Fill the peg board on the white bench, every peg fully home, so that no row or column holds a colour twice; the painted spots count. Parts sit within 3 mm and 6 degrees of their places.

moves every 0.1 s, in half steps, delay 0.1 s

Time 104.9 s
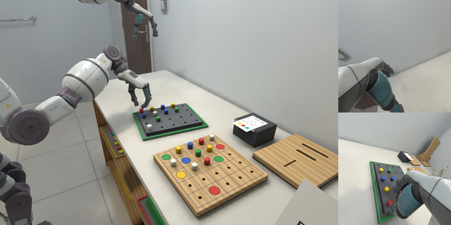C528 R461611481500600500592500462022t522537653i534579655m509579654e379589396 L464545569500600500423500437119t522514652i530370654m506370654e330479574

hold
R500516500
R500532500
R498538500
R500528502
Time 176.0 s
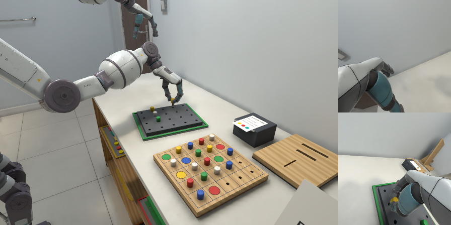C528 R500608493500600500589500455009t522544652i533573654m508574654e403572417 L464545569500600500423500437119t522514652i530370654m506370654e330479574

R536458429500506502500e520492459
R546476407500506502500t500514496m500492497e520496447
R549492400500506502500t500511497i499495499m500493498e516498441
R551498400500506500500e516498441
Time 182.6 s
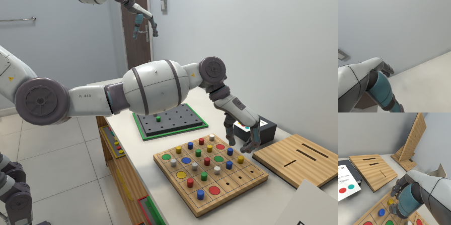C528 R550603392501600501578500437022t521537653i534579654m509579654e419558371 L464545568500600500423500437119t522514652i530370654m506370654e330479574

R433480583500494502500e469532500
R427494591500492502500
R427500591498492502500
R427504591500492502500
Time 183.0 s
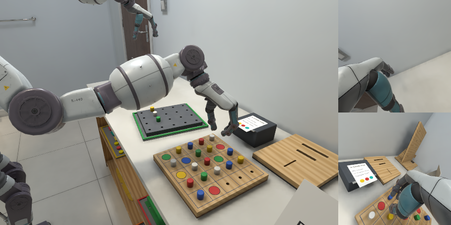C528 R536600409501600500581499441022t521537653i534579654m509579654e412565371 L464545569499600500423500437119t522514652i530370654m506370654e330479574

R427502591500492502500
R427502591500492502500
R427502593500492502500e475524526
R427500593501492504500
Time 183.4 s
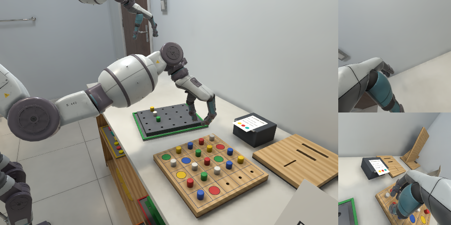C528 R521600427501600500584499445022t521537653i534579654m509579654e406572376 L464545569499600500423500437119t522514652i530370654m506370654e330479574

R427500593500492502500
R427502591500492502500
R425504591498492502500
R427500591500492502500e481518537
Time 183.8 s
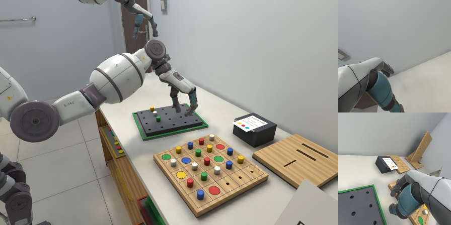C528 R506601445501600500587500450022t521537653i534579654m509579654e401576383 L464545569499600500423500437119t522514652i530370654m506370654e330479574

R429500590500492502500
R428500588500492502500
R427500591500492502500
R427500591500492500500e479514545
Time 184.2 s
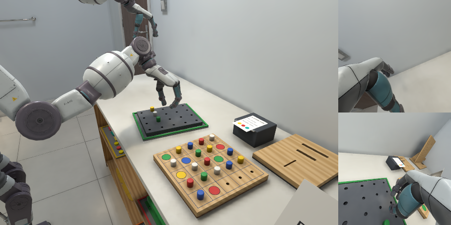C528 R492600463500600500589500455022t521537653i534579654m509579654e396580391 L464545568500600500423500437119t522514652i530370654m506370654e330479574

R429504590500492500500e481512545
R435510583500492502500e480510543
R442516573500492502500e478510539
R454528554e477510527
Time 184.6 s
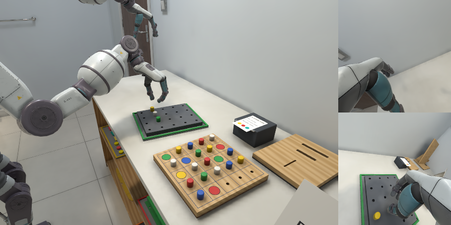C528 R478602480500600500592500460022t521537653i534579654m509579654e392582399 L464545569500600500423500437119t522514652i530370654m506370654e330479574

R469538537500496500500
R484538520
R494530509
R498522502
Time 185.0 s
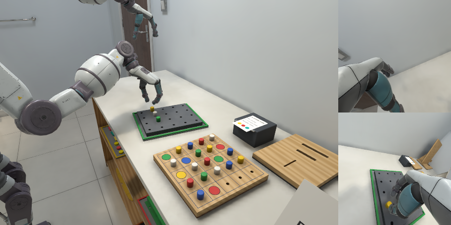C528 R474609485500600500592500461022t521537653i534579654m509579654e388584402 L464545569500600500423500437119t522514652i530370654m506370654e330479574

R500514500
R500506500
hold
hold
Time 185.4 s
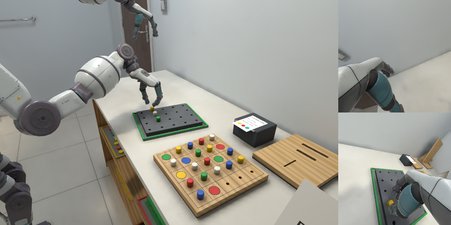C528 R474611485500600500592500461022t521537653i534579654m509579654e388584402 L464545569500600500423500437119t522514652i530370654m506370654e330479574

hold
R500518500
R500534500
R500538500
R502526502
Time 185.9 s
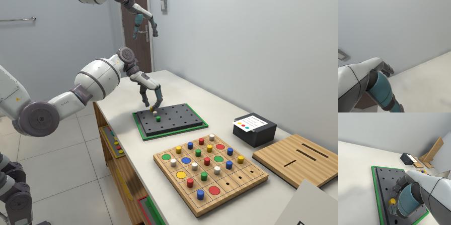C528 R474616485500600500592500461022t521537653i534579654m509579654e386585401 L464545568499600500423500437119t522514652i530370654m506370654e330479574

R500516500
R498510500
hold
hold
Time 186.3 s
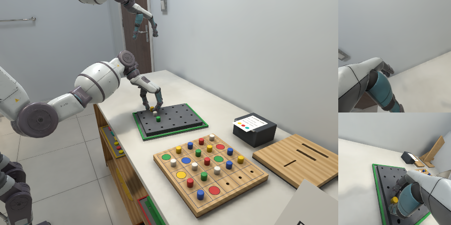C528 R474618486500600500592500461022t521537653i534579654m509579654e385585401 L464545569500600500423500437119t522514652i530370654m506370654e330479574

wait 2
Rt500503500i500498500m500497500
Rt500505500i500496500m500496500
Rm500495500
Rt500504500i500496500m500496500
Rt500504499i499499500m500498499
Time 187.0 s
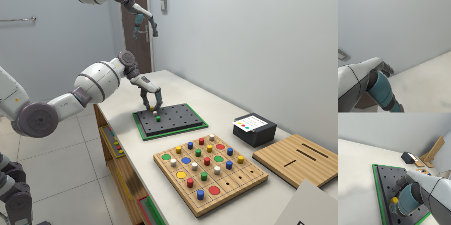C528 R474618486500600500592500461014t521541653i534575654m509575654e385585401 L464545569500600500423500437119t522514652i530370654m506370654e330479574

Rt501513496i499495498m500495497
Rt501511496i499497498
Rt501510497i499496499
R500494500t501512496i499495498m499494497
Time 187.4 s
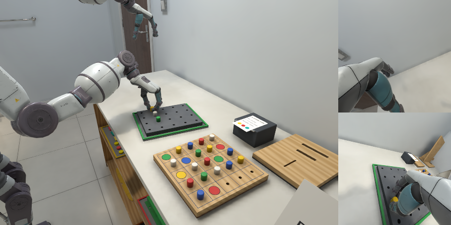C528 R474618486500600500592500461010t522544652i533574654m509575654e385585401 L464545569500600500423500437119t522514652i530370654m506370654e330479574

R500484500t501514495i499493498m499492497
R500468500
R500454498t501515495i499493498
R506444491e522490498
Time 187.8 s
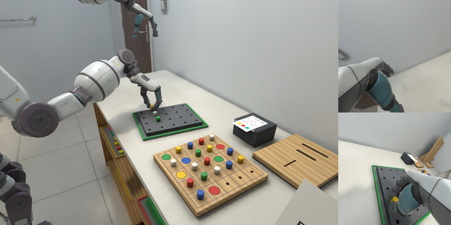C528 R474614486500600501592500461009t522545652i534574654m508574654e386585402 L464545569500600500423500437119t522514652i530370654m506370654e330479574

R513438475e526486488
R526444450498504502500i499492498m500492497e527488474
R539458422500506502500t500514496i499493498e522490459
R550480404500508502500t501516495i498492498m500491497e519492443
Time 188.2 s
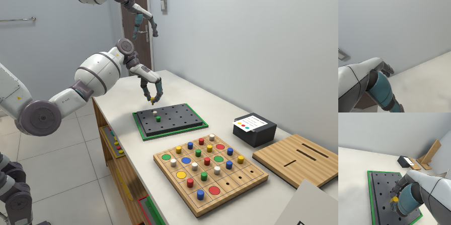C528 R477602479500600500592500460009t522545652i534573654m508574654e391583397 L464545569500600500423500437119t522514652i530370654m506370654e330479574

R554492397500508500500t500513496i498494498m500493497
R554496397500508500500
R554500397498506500500t500510497i499495498m500494497
R554502397498506500500i499496498e511488436
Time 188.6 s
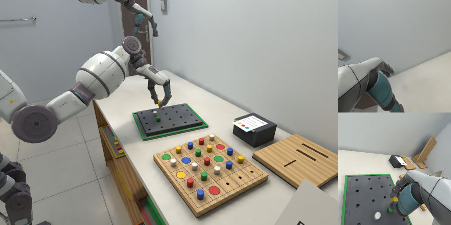C528 R488600458500600501589501455009t522544652i533573654m509574654e394581384 L464545568500600500423500437119t522514652i530370654m506370654e330479574

R554500397500508498500e511486436
R554500397500508498500t500509497m500495498e510486441
R554500397500508500500t500510497m500494498e509486445
R554498397500506500500i499495499e509482447
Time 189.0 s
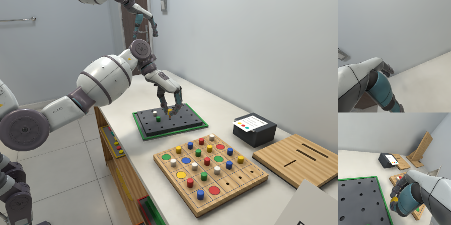C528 R499601437500600500587500451010t522544652i533574654m509574654e396578372 L464545568500600500423500437119t522514652i530370654m506370654e330479574

R554500397500506500500t500511497e508482449
R552500397500508498500e508482451
R554502397500508498500e511480453
R554500397500508498500
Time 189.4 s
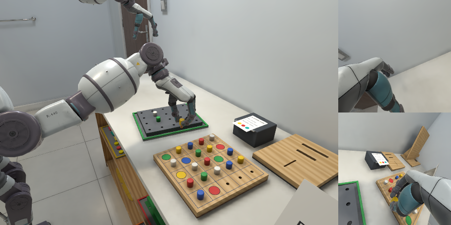C528 R510601417500600501585501447010t522544653i533573654m509575654e398574362 L464545569500600500423500437119t522514652i530370654m506370654e330479574

R554500397500508500500t500509497i499496498
R552500397500506500500t500510496i499495498
R553500399500506498500t500512496m500493497
R554498397500508498500t500514495i499493498m499492496e517472462
